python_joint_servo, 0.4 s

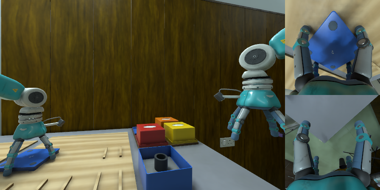R joints 118 68 -125 100 -62 62 -64, 480 -322 131, 0 1 -100, 20 -98 -1, 126, tips 0 -73 123, 72 0 123, 0 72 124, -73 0 123. L joints 90 61 -107 71 -69 64 -66, 558 396 21, 1 0 -100, 6 -100 0, 126, tips 0 73 123, 73 0 123, 0 -73 123, -73 0 123. Torso joints 380. Base. Head 0 0. Camera 168 0 244, 100 0 0, 0 -100 0
right.servo_j([2.067, 1.183, -2.178, 1.738, -1.075, 1.082, -1.117])
right.gripper.move(0.126)
right.move_thumb(0.000, -0.073, 0.123)
right.move_index(0.072, 0.000, 0.123)
right.move_middle(0.000, 0.072, 0.124)
right.move_ring(-0.073, 0.000, 0.123)
left.servo_j([1.565, 1.061, -1.867, 1.234, -1.204, 1.109, -1.144])
left.gripper.move(0.126)
left.move_thumb(0.000, 0.073, 0.123)
left.move_index(0.073, 0.000, 0.123)
left.move_middle(0.000, -0.073, 0.123)
left.move_ring(-0.073, 0.000, 0.123)
torso.move(0.380)
base.move(0.000, 0.000, 0.000)
head.move(0.001, 0.002)

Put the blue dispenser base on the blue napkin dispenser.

right.move_thumb(0.000, -0.072, 0.124)
right.move_middle(0.000, 0.072, 0.123)
right.move_ring(-0.072, 0.000, 0.123)
left.servo_j([1.564, 1.060, -1.867, 1.233, -1.205, 1.107, -1.145])
left.gripper.move(0.108)
left.move_thumb(0.000, 0.059, 0.123)
left.move_index(0.060, 0.000, 0.123)
left.move_middle(0.000, -0.060, 0.123)
left.move_ring(-0.060, 0.000, 0.123)
base.move(0.000, 0.000, 0.001)
